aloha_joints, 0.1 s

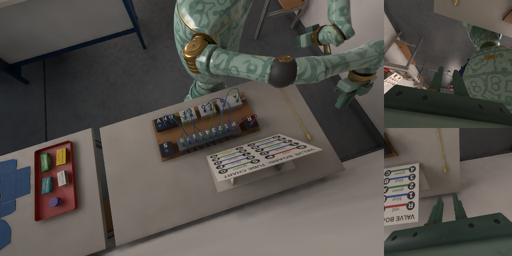R joints 115 8 -110 55 -119 105 -127, 641 -128 1117, 26 -25 -93, 66 75 -2, 24. L joints 132 1 -128 83 -82 130 -32, 386 92 1126, -47 43 -77, -68 -73 0, 24. Torso joints 344. Base. Camera 309 -673 1801, -21 26 -94, 88 47 -7
[2.298, 0.016, -2.229, 1.444, -1.438, 2.273, -0.550, 0.21, 2.011, 0.133, -1.919, 0.965, -2.076, 1.824, -2.215, 0.21, 0.344, 0.000, 0.000, 0.000]

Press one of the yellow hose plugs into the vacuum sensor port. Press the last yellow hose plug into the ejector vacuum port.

[2.299, 0.017, -2.228, 1.446, -1.438, 2.272, -0.548, 0.21, 2.012, 0.133, -1.919, 0.966, -2.076, 1.825, -2.215, 0.21, 0.344, 0.012, 0.005, -0.007]
